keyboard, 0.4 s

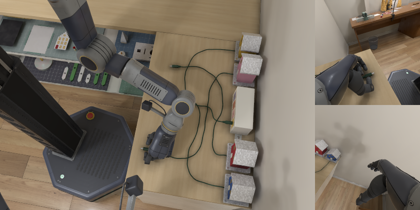R 3 639 -51, 0 100 0, 94 0 -33, 96, tips 15 -12 123, 21 106 124, 4 106 125, -13 107 122, -28 104 102. L -63 963 238, -43 90 8, 17 0 99, 12, tips 18 -27 106, 18 -65 108, 6 -43 74, -10 -40 66, -22 -39 60. Base. Camera 971, -2 92 39, 100 3 0

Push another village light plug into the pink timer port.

L> f12 x7 thumb 0 -1 0 index 1 6 0
